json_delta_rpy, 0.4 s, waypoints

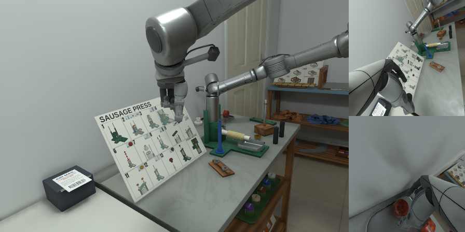R 843 -308 793, 0 0 -100, 50 -87 0, 42, tips 12 11 134, 16 91 135, 7 47 81, -11 44 72. L 471 467 1023, 0 0 -100, -71 70 0, 20, tips 16 -25 122, 17 -76 123, 7 -47 80, -11 -43 71. Base. Camera 112 898 1202, 62 -72 -30, -77 -63 -7

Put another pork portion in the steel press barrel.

{"right": {"position": {"x": 0.3, "y": -1.5, "z": -21.5}, "grip": 0.41, "thumb": {"thumb_x": 0.2, "thumb_y": -0.8, "thumb_z": -0.1}, "index": {"index_x": 0.0, "index_y": 0.3, "index_z": 0.3}, "middle": {"middle_x": 0.0, "middle_y": 0.0, "middle_z": 0.1}, "ring": {"ring_x": 0.0, "ring_y": 0.7, "ring_z": -0.5}}, "left": {"position": {"x": 0.2, "y": 0.2, "z": -0.2}, "rotation": {"roll": 0.1, "pitch": 0.0, "yaw": 0.0}, "middle": {"middle_x": 0.0, "middle_y": 0.0, "middle_z": 0.1}, "ring": {"ring_x": 0.0, "ring_y": 0.0, "ring_z": 0.1}}}
